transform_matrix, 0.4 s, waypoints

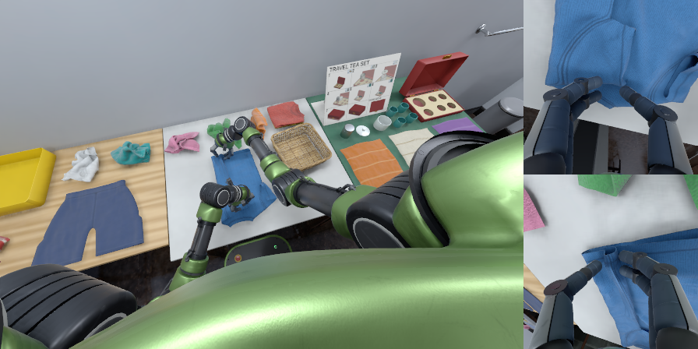R 624 53 811, 0 33 -94, -17 -93 -33, 24, tips 0 -21 145, 12 20 147, -12 20 146. L 332 5 838, 0 0 -100, 25 -97 0, 24, tips 0 21 146, 12 -20 147, -12 -20 147. Base. Camera 93 -17 1602, 42 -12 -90, -27 -96 0
right matrix: 0.985 -0.172 -0.001 0.624 -0.162 -0.928 0.335 0.053 -0.059 -0.329 -0.942 0.811; gripper: 0.024; thumb: 0.000 -0.021 0.145; index: 0.012 0.020 0.147; middle: -0.012 0.020 0.146
left matrix: 0.969 0.245 0.000 0.332 0.245 -0.969 -0.004 0.005 -0.001 0.003 -1.000 0.838; gripper: 0.024; thumb: 0.000 0.021 0.146; index: 0.012 -0.020 0.147; middle: -0.012 -0.020 0.147
base: 0.000 0.000 0.000

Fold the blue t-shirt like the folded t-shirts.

right matrix: 0.985 -0.172 -0.004 0.626 -0.170 -0.980 0.106 0.045 -0.022 -0.104 -0.994 0.807; thumb: 0.000 -0.021 0.146; middle: -0.012 0.019 0.146
left matrix: 0.973 0.232 -0.002 0.334 0.232 -0.973 0.000 0.011 -0.002 -0.001 -1.000 0.848; thumb: 0.000 0.022 0.146; index: 0.012 -0.021 0.147
